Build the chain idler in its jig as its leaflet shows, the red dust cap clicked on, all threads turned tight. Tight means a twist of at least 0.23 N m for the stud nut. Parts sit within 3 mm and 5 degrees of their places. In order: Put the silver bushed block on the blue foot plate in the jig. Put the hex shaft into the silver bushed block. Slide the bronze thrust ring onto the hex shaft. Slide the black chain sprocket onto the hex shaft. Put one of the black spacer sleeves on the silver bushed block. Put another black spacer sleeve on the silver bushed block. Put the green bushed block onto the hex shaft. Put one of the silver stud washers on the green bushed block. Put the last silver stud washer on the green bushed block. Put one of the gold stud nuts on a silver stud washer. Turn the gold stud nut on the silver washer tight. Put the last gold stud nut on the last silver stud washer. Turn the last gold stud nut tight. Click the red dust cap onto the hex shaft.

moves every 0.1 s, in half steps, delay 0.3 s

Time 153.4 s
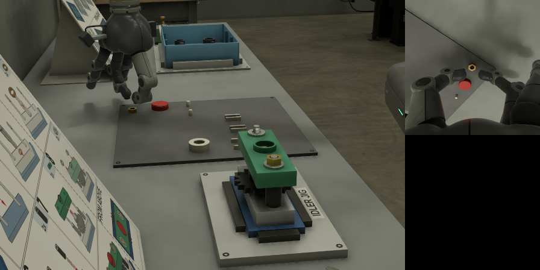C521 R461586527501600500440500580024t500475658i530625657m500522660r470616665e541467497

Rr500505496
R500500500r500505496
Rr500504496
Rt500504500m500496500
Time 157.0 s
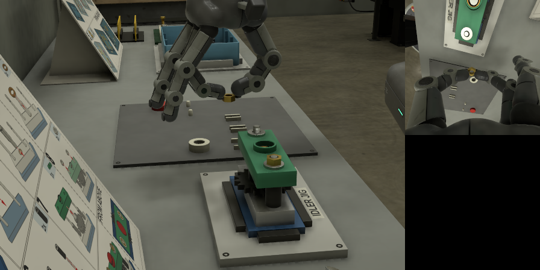C521 R510558443500600500407500463009t500481658i530595676m500514660r470599675e589441479

R516504475499480499500
R505502493
R500500500499500499500
hold
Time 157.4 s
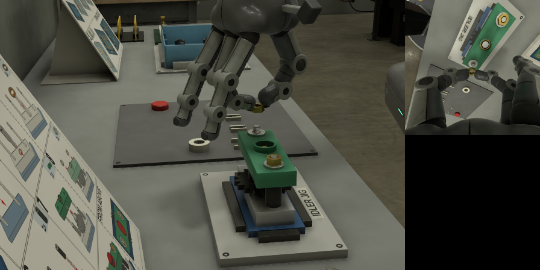C521 R517559431499600500418500442009t500481658i530595676m500514660r470599675e590441477

R497502500
R496514501
R494524500
R494524500
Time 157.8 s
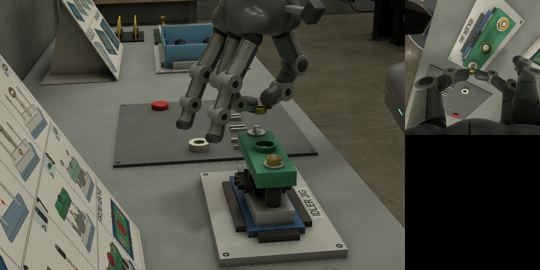C521 R517559431500600500418500442009t500481658i530595676m500514660r470599675e590441477

R497518500
R500510500500502500500
R500502500500508500500
R500502500500526500500
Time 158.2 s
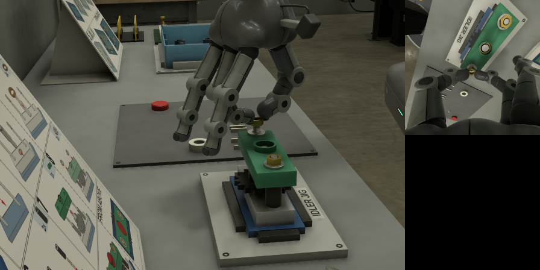C521 R516564431500600500418500442009t500481658i530595676m500513660r470599675e586442476

R500502500500546500500
R500502503500570500500
R500502503500588500500
R500502503500596500500
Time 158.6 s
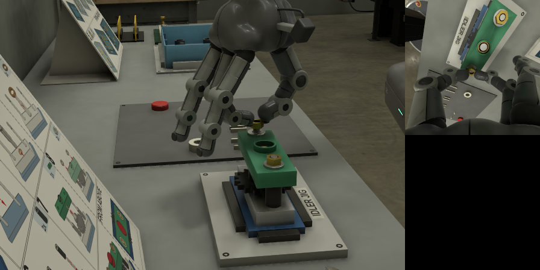C521 R516564431500600500409500460009t500481658i530595676m500513660r470599675e586442476

R500502503500598500500
R500502503500598500500
R501502501500598500500
R501502501500596500500
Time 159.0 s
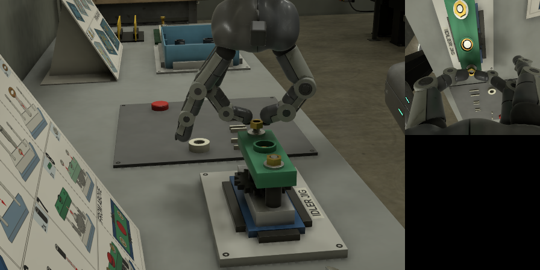C521 R516564431500600500404500528009t500481658i530595676m500513660r470599675e587442476

R501502501500596500500
R501502501500598500500
R501502501500596500500
R501502501501596499500
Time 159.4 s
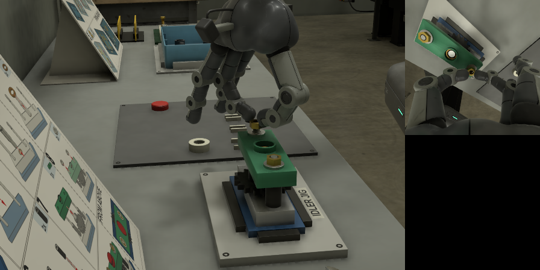C521 R516564432500600499448501586009t500481658i530595676m500513660r470599675e588442475

R501502501501598499500
R501502501500598500500
R501502501500596500500
R500502500500596500500
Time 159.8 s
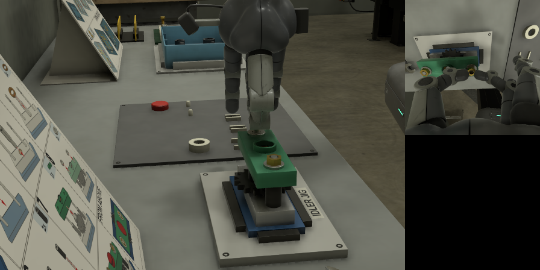C521 R517564432500600500520500598009t500481658i530595676m500513660r470599675e588442475

R500502500500572500500
R499502501500536500500
R500502503500514500500
R500502503500508500500
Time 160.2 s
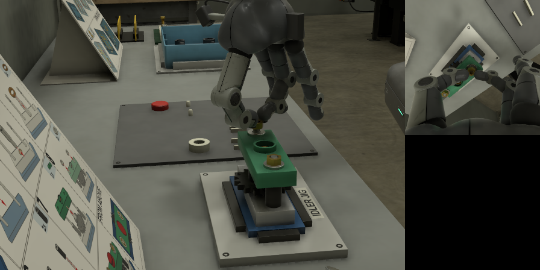C521 R517564431500600500576500565009t500481658i530595676m500513660r470599675e589441475

R500502503500508500500
R499502501501508499500
R499502501501508499500
R500502503500508500500
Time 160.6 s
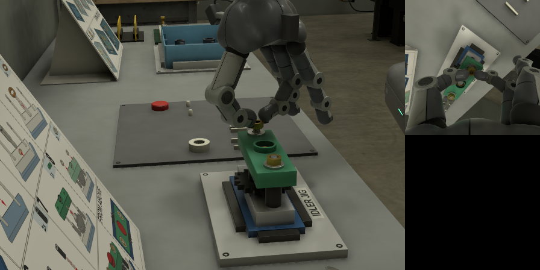C521 R517564431500600500582501558009t500480658i530595676m500513660r470599675e589441475

R500502503500508500500
R500502503500508500500
R500502503500508500500
R500502503500508500500
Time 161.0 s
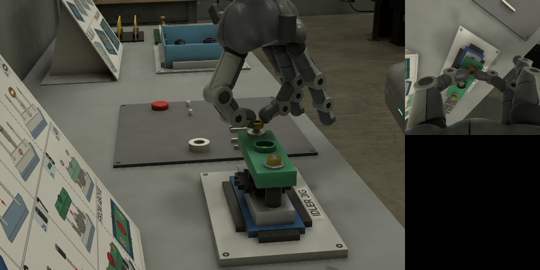C521 R517564431500600500585500552009t500481658i530595676m500513660r470599675e589442474

R500502503500508500500
R500502503500508500500
R500502503500508500500
R500502503500508500500
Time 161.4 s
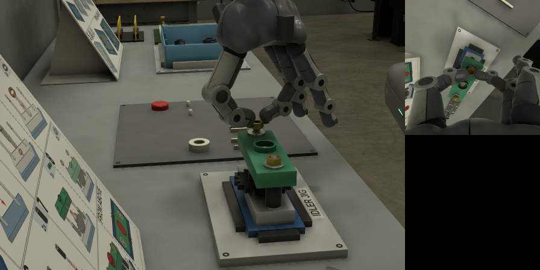C521 R517564431500600500588500547009t500481658i530595676m500513660r470599675e589441474

R500502503500508500500
R500502503500508500500
R500504503500508500500e502502490
R500504503500508500500e505502485
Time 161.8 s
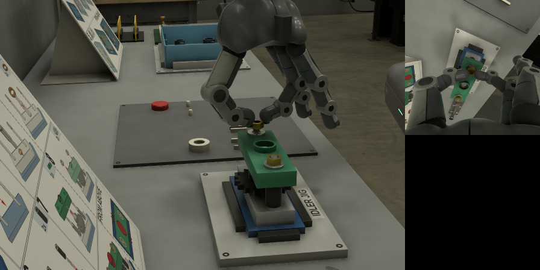C521 R517564431500600500591500541009t500481658i530595676m500513660r470599675e589441474

R500502503500508500500e505500485
R500502503501508499500e505502485
R501504501500508497500e505502482
R501504501499508499500e507502481
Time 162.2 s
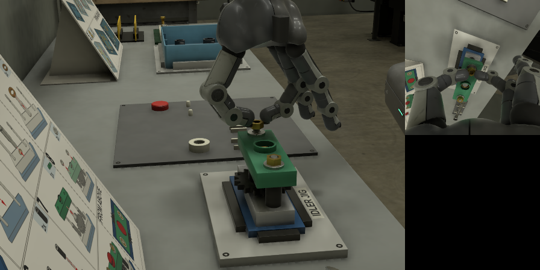C521 R517564431500600500594500535009t500481658i530595676m500513660r470599675e590441472

R501504501500508500500e511502479
R501502501501508501500e511502479
Re508500488
R500502503
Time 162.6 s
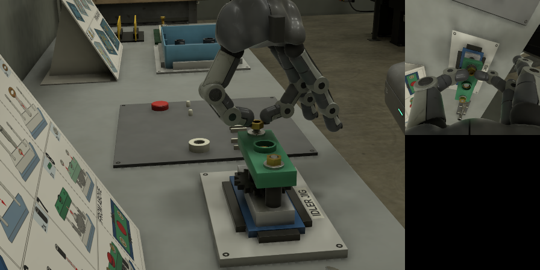C521 R517564431500600500596500529009t500481658i530595676m500513660r470599675e592442468

hold
hold
R499500501500498500500t500504498m500495498
R499500501500494500500t500501500m500499500
R499500501500482500500t500499500m500501500
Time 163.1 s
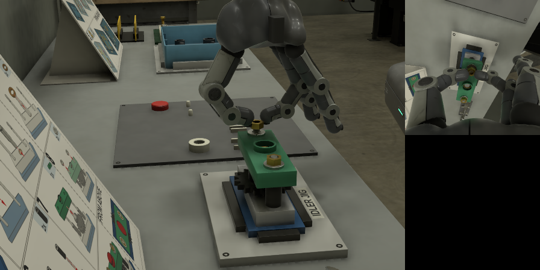C521 R517564431500600500596500527009t500481658i530595676m500513660r470599675e593442467

R499500501500466500500t500497500m500502500
R499500501500440500500m500503500
R500500500500416500500t500499500
R499500501500408500500i500502499m500502500r500502499
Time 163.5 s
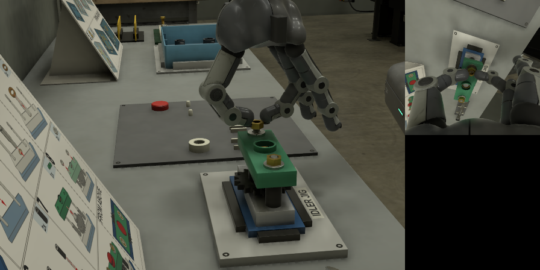C521 R517564431500600500591500541011t500480658i530595676m500514660r470599675e593442467

R499500501500406500500i500515492m500502500r500513492
R500498500500406500500i500517491r500515491
R500498500500406500500i500520487r500514490
R499500501500406500500i500514490m500501500r500511491
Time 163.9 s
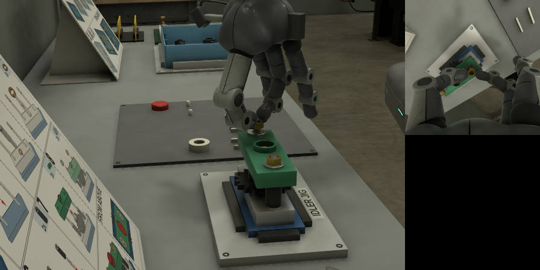C521 R517564432500600500546500589015t500479658i530599674m500517660r470603673e592442468

R497500500500406500500i500511491r500505496
R499500499499404499500i500507494r500506495
R500500500500404500500r500506495
R500500500500406500500i500505496r500505496
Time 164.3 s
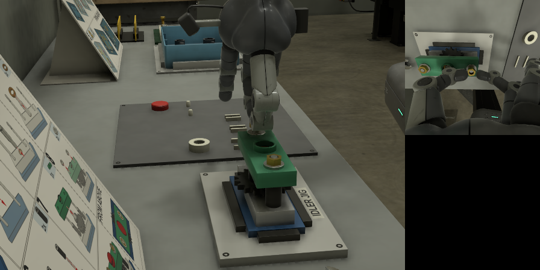C521 R516564432500600500475500597016t500479658i530621660m500518660r470615665e591442469

R500500500500408500500r500505496
R499500499500406500500i500503497r500505496
R499500499500406500500r500505496
R500500500500406500500
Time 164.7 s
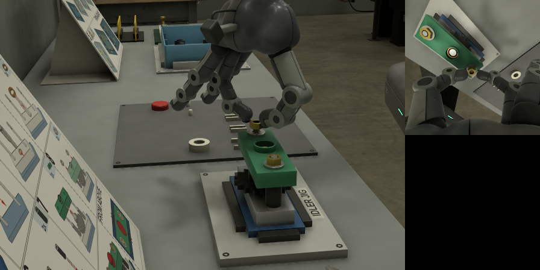C521 R516564431500600500417500555016t500479658i530624658m500519660r470620661e591442470

R500500500500406500500
R500498500500418500500
R500498500500454500500
R500500500
